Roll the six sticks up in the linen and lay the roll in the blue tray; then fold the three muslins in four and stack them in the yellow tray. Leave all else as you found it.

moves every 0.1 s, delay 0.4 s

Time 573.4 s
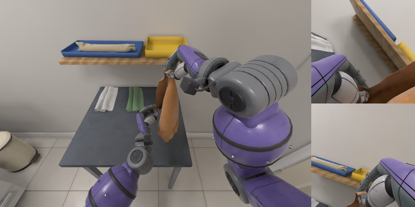C546 R512549332459576550500445583000t515546622i522556625m504554624r487551622e563593273 L503599342568500574574500432000t515456622i520444625m504445624r488446622e441609235 E500545

Lt502484493i499513495m501504498r500501500
Lr500501500
hold
hold
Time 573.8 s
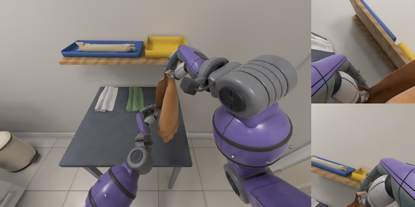C546 R512549332459576550500445583000t515546622i522556625m504554624r487551622e563593273 L503599342568500574574500432000t515456622i521444625m504446624r488448622e441609235 E500545

hold
hold
hold
hold
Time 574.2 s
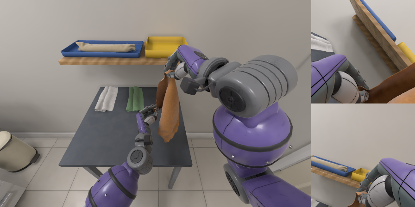C546 R512549332459576550500445583000t515546622i522556625m504554624r487551622e563593273 L503599342568500574574500432000t515456622i520444625m504446624r488449622e441609235 E500545

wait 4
R503503501500499502500 L500484501507503501500
R505505503501498503500 L500468502514507503500
R505506504501497503500 L501462501517508504500
R505506504501497503500 L502464499516509505500
R505507504501497503500 L503467496515509505500
R505507504501497503500 L504469495514510506500
R505506504501497503500 L505472493513510507500
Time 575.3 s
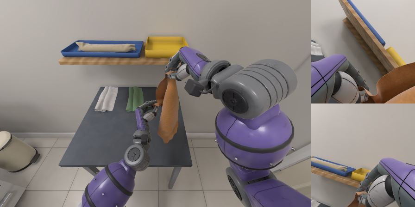C546 R513550333456574550500444583000t515546622i522556625m504554624r487551622e564594271 L504590342572493569569511429000t515456622i520444625m504446624r488449622e439609237 E500545

R506506504501497504500 L505474493513510509500
R506506504501497504500 L505478492511509509500
R505507504501497503500 L505481492510509510500
R505507504501498503500 L505485491509508511500
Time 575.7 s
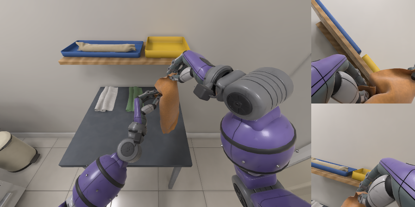C546 R515553334451572549499443582000t515546622i522556625m504554624r487551622e568597266 L506576340582486556557532425000t515456622i520444625m504446624r488449622e433607242 E500545

R505506504501497503500 L505487492509508511500
R505506504500497503500 L504489492508508512500e480487513
R505506504500497503500 L503492493507507513500e481486512
R505507504501497503500 L502495494506506514500e482486511
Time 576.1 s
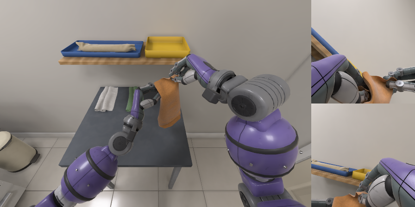C546 R517555336445569548498442581000t515546622i522556625m504554624r487551622e570599261 L508568336590490543542550424000t515456622i520444625m504446624r488449622e425603247 E500545

R506507504501497503500 L502496495505505514500
R506506504501497503500 L500499496504504514500
R505506504501498503500i498487495 L498501498503503515500
R504507504501497504500 L496502500502502515500
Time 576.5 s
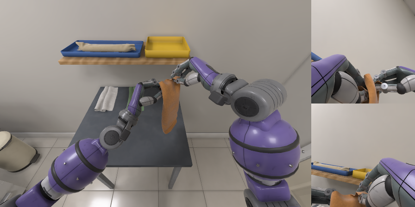C546 R519557337441566546497441581000t515546622i522556625m504554624r487551622e573600257 L510565333594500534526563427000t515455622i520444625m504446624r488449622e417598252 E500545

R505506504501497504500 L493503502501500515500
R506506504501497503500 L491505503501499515500
R505506504501497503500 L490505504501498516500
R505507504501497503500 L487505506500497516500
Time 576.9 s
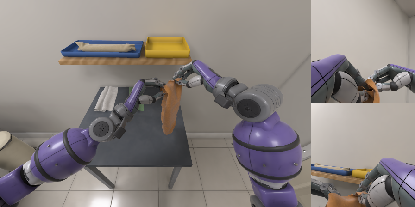C546 R521560339436562544496440580000t514546622i522556625m504554624r487551622e575601254 L510565331594520528506572431000t515455622i520444625m504446624r488449622e407587259 E500545

R505507504501497503500 L485505508500496515500
R505507504501497503500 L482505509499494515500
R505506504500497503500 L480504509499493514500
R505506504500497503500 L477502510499491514500t503484493
